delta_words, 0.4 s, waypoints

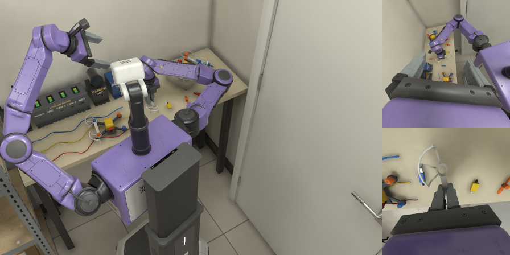R -172 1252 1266, 0 100 0, 81 0 59, 11. L -292 806 1043, 59 63 51, 35 37 -86, 94. Base. Camera 1318, 1 75 66, 100 -2 0

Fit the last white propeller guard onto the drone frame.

R left 23 up 13 near 17 ccw 29 close 10 L right 0 B500500500
